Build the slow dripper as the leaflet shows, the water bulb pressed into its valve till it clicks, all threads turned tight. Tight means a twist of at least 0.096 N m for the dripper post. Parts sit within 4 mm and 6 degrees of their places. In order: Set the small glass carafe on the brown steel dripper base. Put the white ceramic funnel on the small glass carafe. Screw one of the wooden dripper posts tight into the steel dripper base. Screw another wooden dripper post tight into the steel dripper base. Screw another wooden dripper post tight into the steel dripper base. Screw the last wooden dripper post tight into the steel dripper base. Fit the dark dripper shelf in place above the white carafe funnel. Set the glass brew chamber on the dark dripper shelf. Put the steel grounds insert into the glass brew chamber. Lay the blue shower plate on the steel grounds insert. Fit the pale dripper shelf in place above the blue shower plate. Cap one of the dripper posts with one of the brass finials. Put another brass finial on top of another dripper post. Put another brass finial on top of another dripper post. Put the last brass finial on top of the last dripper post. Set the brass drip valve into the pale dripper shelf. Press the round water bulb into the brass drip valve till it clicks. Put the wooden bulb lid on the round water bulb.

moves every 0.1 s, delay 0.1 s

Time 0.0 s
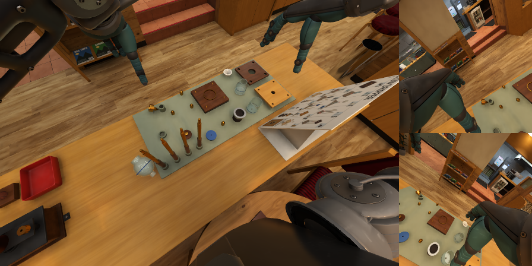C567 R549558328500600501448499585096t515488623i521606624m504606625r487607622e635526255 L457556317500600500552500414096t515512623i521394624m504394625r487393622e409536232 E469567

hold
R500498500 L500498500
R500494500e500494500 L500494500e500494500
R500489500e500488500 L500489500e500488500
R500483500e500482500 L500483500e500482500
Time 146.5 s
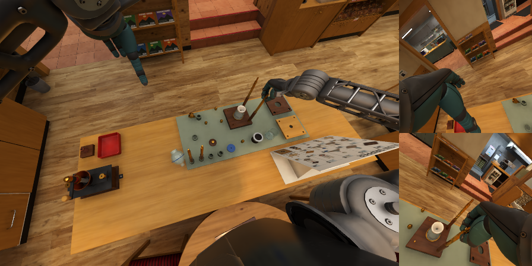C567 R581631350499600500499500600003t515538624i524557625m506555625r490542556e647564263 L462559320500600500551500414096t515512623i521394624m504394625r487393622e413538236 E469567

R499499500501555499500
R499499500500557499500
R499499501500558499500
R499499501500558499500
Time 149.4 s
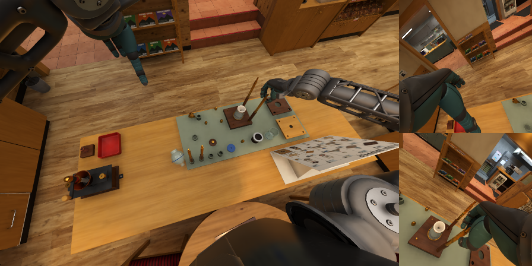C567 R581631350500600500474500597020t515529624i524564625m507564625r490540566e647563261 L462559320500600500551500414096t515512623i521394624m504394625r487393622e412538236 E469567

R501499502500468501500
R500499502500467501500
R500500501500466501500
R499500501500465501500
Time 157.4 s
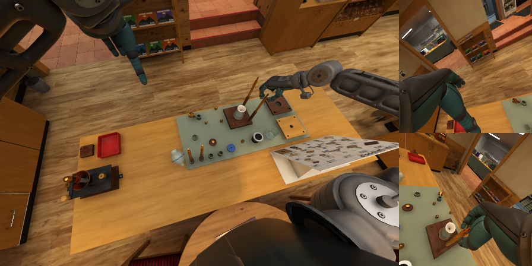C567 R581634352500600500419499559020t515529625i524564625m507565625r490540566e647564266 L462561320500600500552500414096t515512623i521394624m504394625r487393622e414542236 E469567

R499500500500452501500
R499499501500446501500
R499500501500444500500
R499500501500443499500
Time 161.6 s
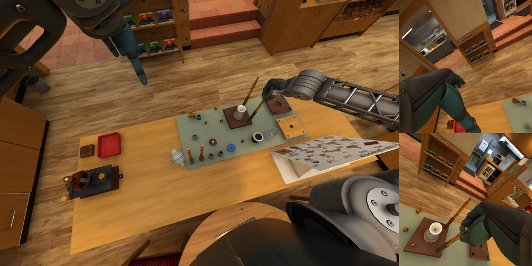C567 R581634352499600500509500600003t514538624i524557625m506556625r490543556e648569267 L462562320500600500552500414096t515512623i521394624m504394625r487393622e414542236 E469567

R500499501500557500500
R500499501500557499500
R500499500500557499500
R500499500500557499500
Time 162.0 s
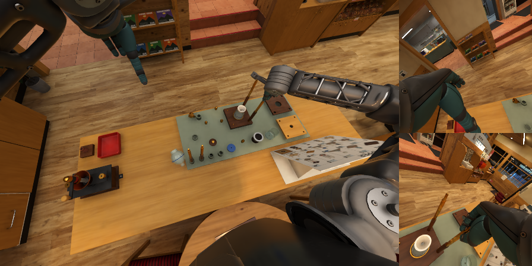C567 R580634352499600501579501562003t514538624i524557625m506555625r490543556e639571286 L462561320500600500552500414096t515512623i521394624m504394625r487393622e414541236 E469567

R500499500500557499500e470501537
R500499500500553499500
R501499500500534499500e484496516 Le500499500
R501499499
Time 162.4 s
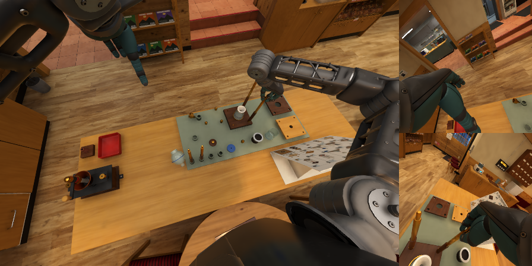C567 R580632350499600501599501488003t514538624i524557625m506555625r490543556e626570299 L462559320500600500551500414096t515512623i521394624m504394625r487393622e413539236 E469567

hold
hold
R500500500500500500500
hold
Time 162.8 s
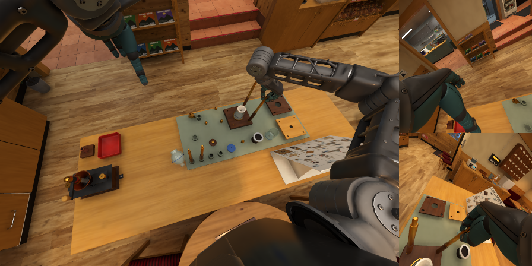C567 R580632350500600501598500483003t515538624i524556625m506555625r490543556e624569300 L462559320500600500551500414096t515512623i521394624m504394625r487393622e413538236 E469567

hold
hold
R500500500500500500500
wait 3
Rt503515495m500496498
R500499499t501507498i499495498m500498499
R501499499500499501500t500499500i500501500m500501500
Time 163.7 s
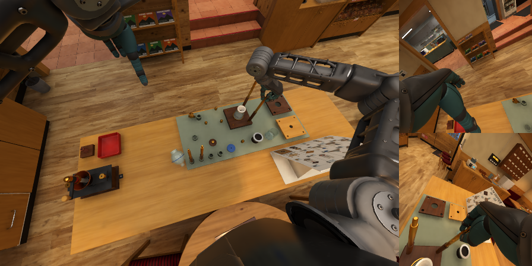C567 R580632351500600500598500482003t515538624i524557625m505555625r490543556e624569301 L462559320500600500551500414096t515512623i521394624m504394625r487393622e413538236 E469567

Rt500498500i500502500m500502500
R500499499500496500500t500496500i500504500m500504500
R500500499500477500500t500493499i500507499m500508500r500499503
R501500500500456500500i500507500r500499505
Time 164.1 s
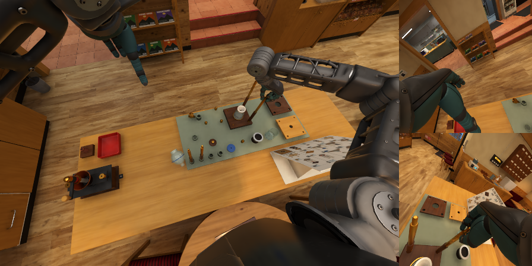C567 R580632350499600501599501489010t514534625i524560625m505558625r490543556e625569300 L462559320500600500551500414096t515512623i521394624m504394625r487393622e413538236 E469567

R502500499500446500500t500496500i500503500m501504500r500499505
R501500499500444500500r500499505
R501500499500443500500t501500500r500499505
R501500499500443500500r500499504
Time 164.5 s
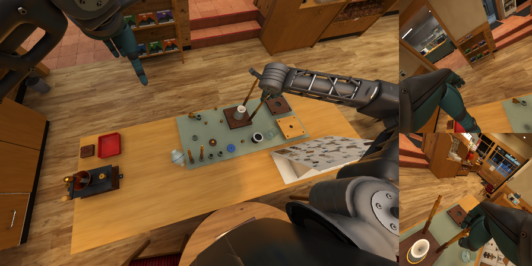C567 R580632350499600500578500562020t514529624i524565625m506564625r490541562e635569288 L462559320500600500551500414096t515512623i521394624m504394625r487393622e412538236 E469567

R501500500500444501500e526499448
R501500501500445501500
R501500500500449501500m500501500
R501500500500453501500e507482475 Le499499500
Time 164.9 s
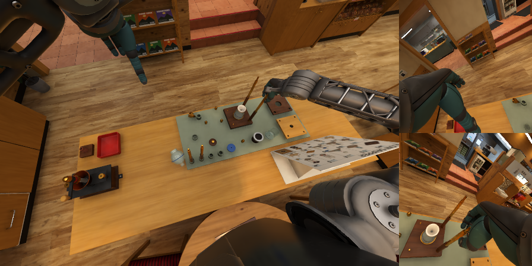C567 R581634352500600500507500600020t515529624i524564625m506564625r490541565e647570270 L462561320500600500552500414096t515512623i521394624m504394625r487393622e414541236 E469567

R501500501499458501500e503474487
R501500502499464501500e499474498
R500500502500468501500
R501500501500468501500
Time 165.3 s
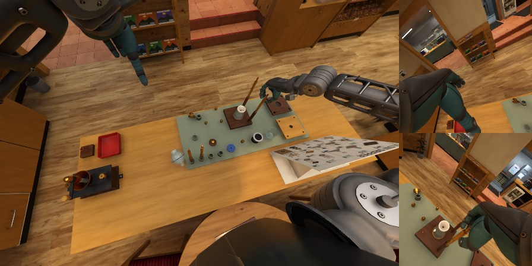C567 R581631350500600500452500588020t515529624i524564625m506565625r490541565e647559261 L462559320500600500550500414096t515512623i521394624m504394625r487393622e412539236 E469567

R501500501500467501500
R500500501500466501500
R499500500500466501500
R499500500500461500500
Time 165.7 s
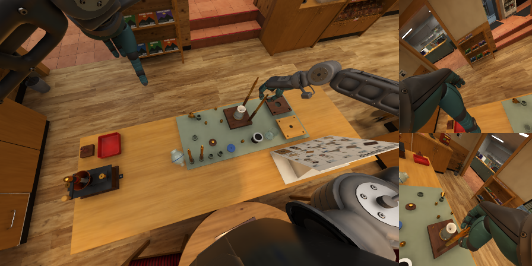C567 R581631351499600500417499556020t515529624i524564625m506565625r490541565e646560264 L462559320500600500551500414096t515512623i521394624m504394625r487393622e412539236 E469567

R499500501500453500500
R499499502500447500500
R499499501500445500500
R499500500500444500500
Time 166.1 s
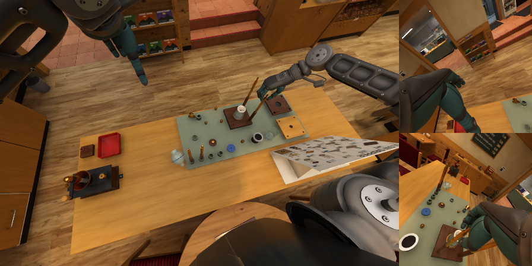C567 R581631351500600500400500491020t515529624i524564625m506565625r490541565e642565276 L462559320500600500551500414096t515512623i521394624m504394625r487393622e413538236 E469567

R499500500500443500500
R499501500500453500500
R499501500499475499500
hold
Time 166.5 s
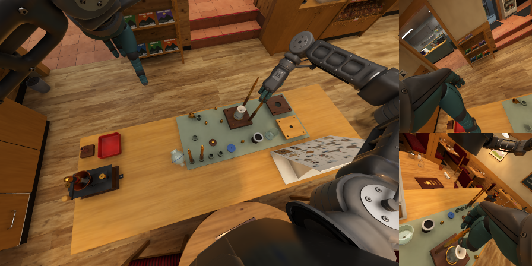C567 R580631351498600501431499428020t515529624i524564625m506565625r490541565e632570292 L462559320500600500551500414096t515512623i521394624m504394625r487393622e413539236 E469567

hold
hold
hold
Rt500504500i500496500m500496500
hold
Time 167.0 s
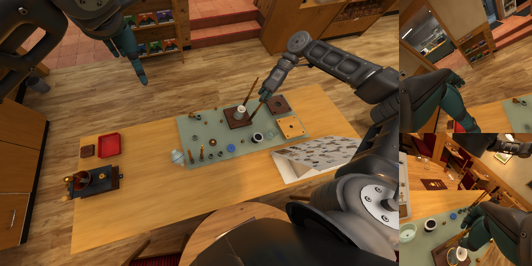C567 R580631351500600500432500426020t515529624i524564625m506565625r490541565e631570293 L462559320500600500551500414096t515512623i521394624m504394625r487393622e413538236 E469567

Ri500495500m500496500
Rt500503500i500495500m500496500
Rt500503500i500495500m500496500
Rt500503500i500495500m500496500
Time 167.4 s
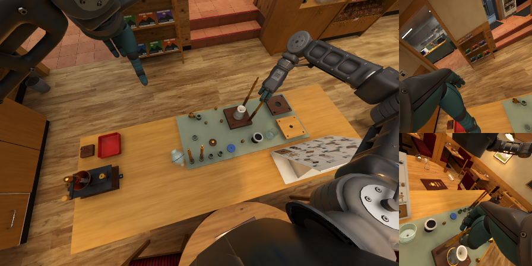C567 R581631351500600500432500426010t515533624i524558625m506559625r490541565e631570293 L462559320500600500551500414096t515512623i521394624m504394625r487393622e413539236 E469567

Rt500499500i500495500m500496500
Ri499500500m500495500
Rt500503499i499498499m500500499
Rt501510497i499496498m500498498r500500499
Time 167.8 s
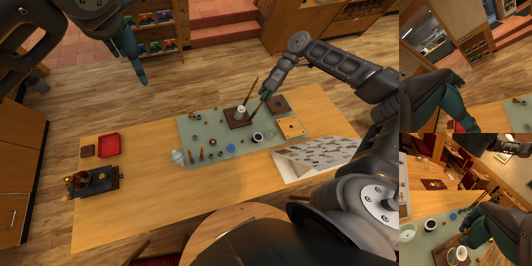C567 R580631351500600500432500426007t515533624i524556626m507555626r490541565e631570293 L462559320500600500551500414096t515512623i521394624m504394625r487393622e413539236 E469567

Rt501513497i499493498m499497498r500500497
hold
Rr500500497
Rm500496498r500500497
R500500500501510500500
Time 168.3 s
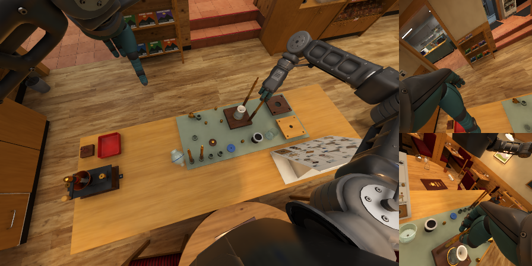C567 R581631351500600500432500426004t515536624i524555626m506555625r490541562e631570293 L462559320500600500551500414096t515512623i521394624m504394625r487393622e412539236 E469567

R500500500501532500500t501511496i498493497r500500497
R501500500500549500500
R501500500500556500500t502512496m500496498r500501497e527490458 Le500500500
R501500499501556500500t503513496i498493497m500494498
